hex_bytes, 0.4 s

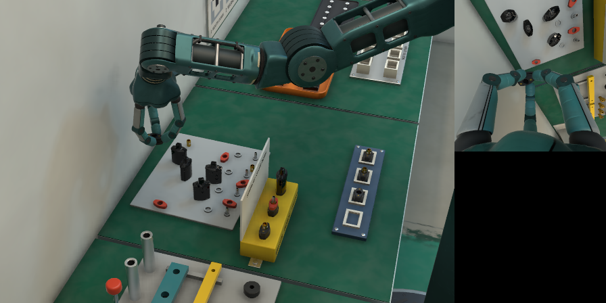R -139 814 1098, 0 100 0, 30 0 -95, 16, tips 0 -17 152, 12 7 151, -15 9 152. Base. Camera 979, 0 62 79, 100 0 0

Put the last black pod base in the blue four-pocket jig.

86BC3B67E7E17EB590FE8800800800800800800800800800800800800
